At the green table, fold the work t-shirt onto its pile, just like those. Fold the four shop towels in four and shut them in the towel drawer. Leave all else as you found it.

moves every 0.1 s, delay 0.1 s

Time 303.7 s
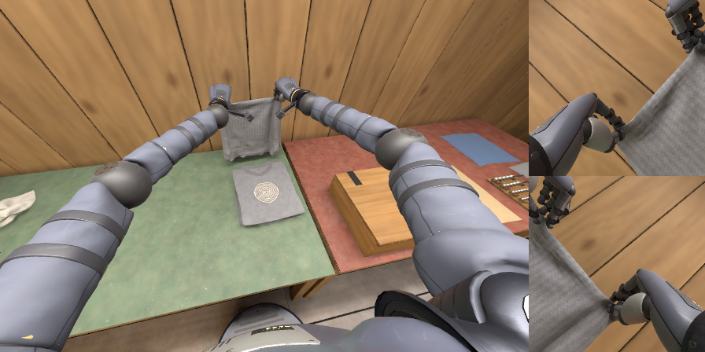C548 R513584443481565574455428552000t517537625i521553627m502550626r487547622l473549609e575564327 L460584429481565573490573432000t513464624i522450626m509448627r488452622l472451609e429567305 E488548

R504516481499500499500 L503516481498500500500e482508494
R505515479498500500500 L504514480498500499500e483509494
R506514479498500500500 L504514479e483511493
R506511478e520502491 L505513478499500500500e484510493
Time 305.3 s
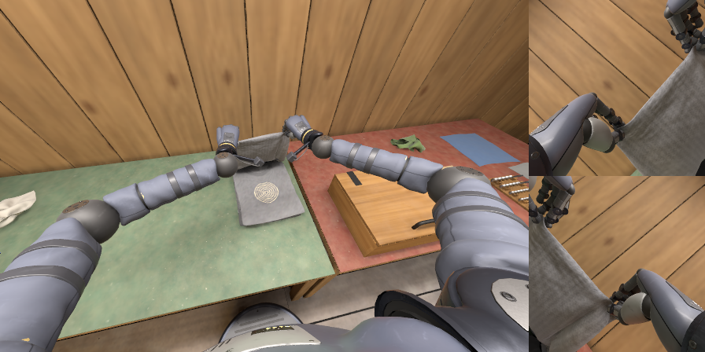C548 R522603408482569570454432556000t517537625i521553627m502550626r487547622l473549609e603573310 L468603394482570569491569428000t513464624i522450626m509448627r488452622l472451609e409582294 E488548

R505514479 L505513479e496510493
R505515480 L505515479e497510493
R505513482 L504513482e498509494
R504512484 L503512485e499509494
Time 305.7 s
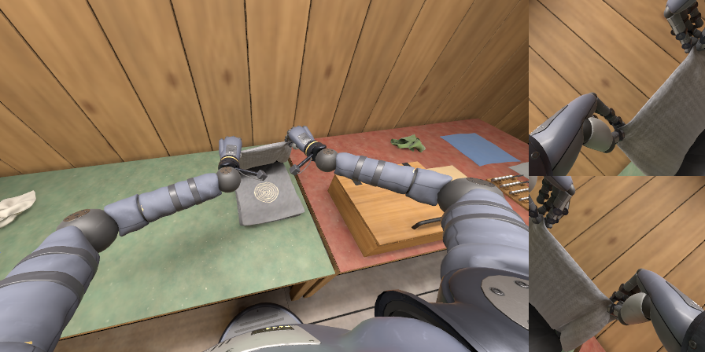C548 R524609399482570570454432556000t517537625i521553627m502550626r487547622l473549609e607577305 L470609385482570569491569428000t513464624i522450626m509448627r488452622l472451609e407586291 E488548

R503510488 L503509489e500507496
R502506492 L502507492e500504497
R501503496 L501503495e499501499
hold
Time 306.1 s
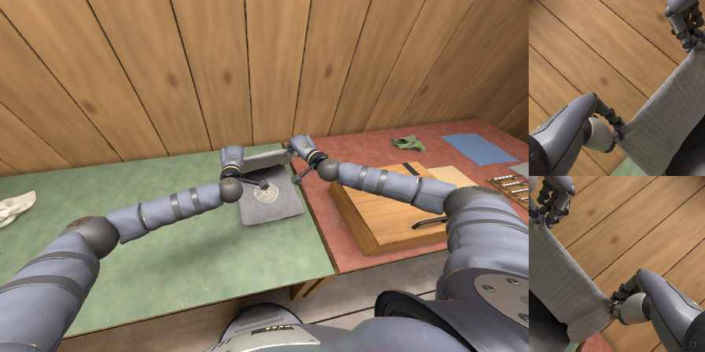C548 R525614393482570570454432556000t517537625i521553627m502550626r487547622l473549609e610579301 L472614380482570569491569428000t513464624i522450626m509448627r488452622l472451609e407589289 E488548

hold
hold
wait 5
R501500499 L500500499
R502503496 L501503496
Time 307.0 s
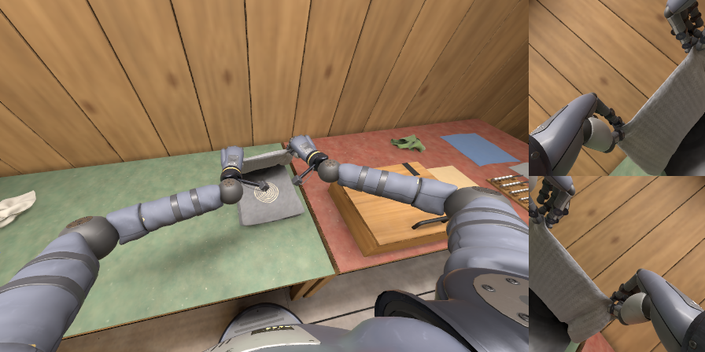C548 R525614393482570570454432556000t517537625i521553627m502550626r487547622l473549609e610579301 L472614380482570569491569428000t513464624i522450626m509448627r488452622l472451609e407589289 E488548

R502506492 L502507492
R503510487 L503511487
R504513484 L503513484
R505515483e506503491 L504515482
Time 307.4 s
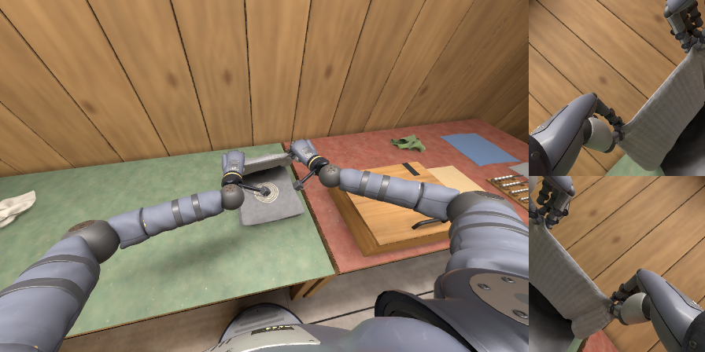C548 R526617389482570569454432556000t517537625i521553627m502550626r487547622l473549609e611580299 L473617376482570569491569428000t513464624i522450626m509448627r488452622l472451609e407591288 E488548

R505515483499500500500 L504515482499500500500
R505515483 L504515483
R504516483 L504515484
R504515483 L504515483e501508494
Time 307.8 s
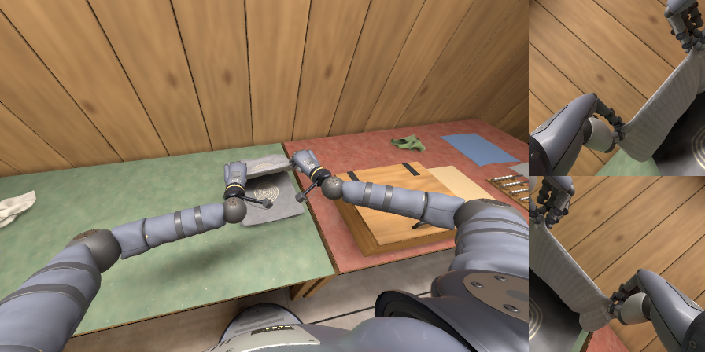C548 R528624382482570569454432557000t517537625i521553627m502550626r487547622l473549609e613581295 L475624369482570569491568428000t513464624i522450626m509448627r488452622l472451609e407596285 E488548

R505515484 L504515483e500507494
R505515484 L503515483499500500500e501508494
R504515483499500499500 L503516483e501509493
R504516483499500500500 L504516483e502509493
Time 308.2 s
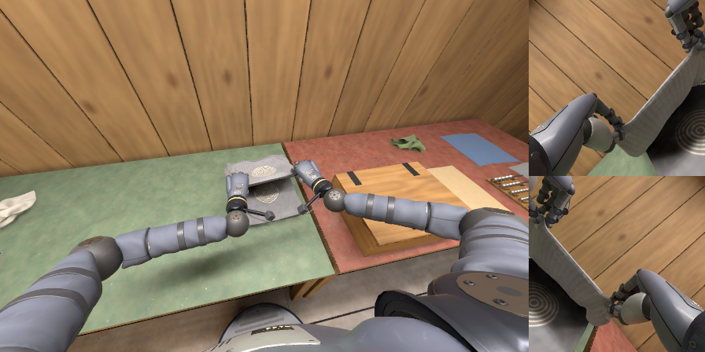C548 R530631375482570569454432557000t517537625i521553627m502550626r487547622l473549609e615584291 L476630362482571568492568427000t513464624i522450626m509448627r488452622l472451609e407599282 E488548

R504516484 L504515484e502509493
R505516484499501500500 L504516484499500499500e503509493
R505515484499501500500 L504516484
R505516484499501501500 L504516484499500500500
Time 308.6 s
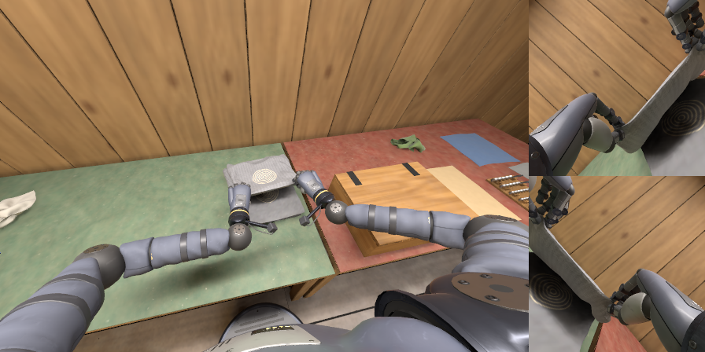C548 R532637368483571568454433559000t517537625i521553627m502550626r487547622l473549609e616585288 L478637355483572568492567427000t513464624i522450626m509448627r488452622l472451609e408603279 E488548

R504516485499501501500 L503516484
R504516485499501501500 L503517484
R503517485499501501500 L503517485
R504517485499502501500 L504517485e504508494
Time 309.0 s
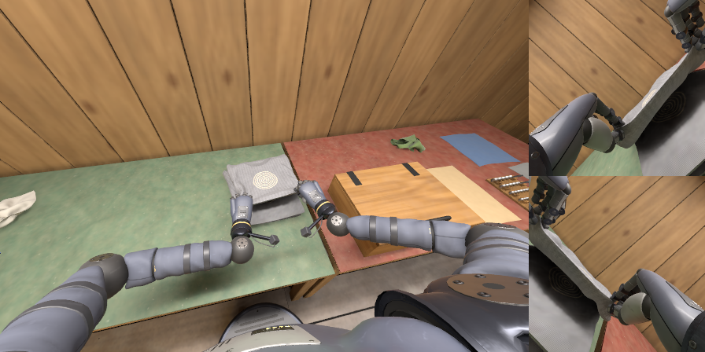C548 R534645361483572567456433560000t517537625i521553627m502550626r487547622l473549609e617588284 L480645348483572567492567426000t513464624i522450626m509448627r488452622l472451609e410608275 E488548

R504517485 L504516485e504507495
R503516487500501501500 L503515487e504507494
R502514489500501501500 L502514489e503506494
R502510491500501501500 L501511491
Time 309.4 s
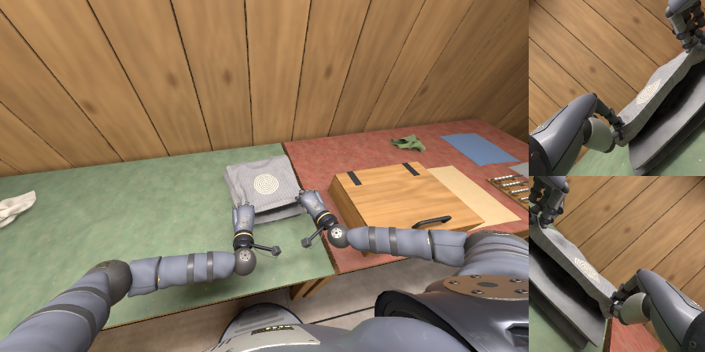C548 R535651356483572567458433561000t517537625i521553627m502550626r487547622l473549609e617590282 L481651343483572567492567426000t513464624i522450626m509449627r488452622l472451609e411611273 E488548

R502507494 L501507493
R501503497
L500501499
hold
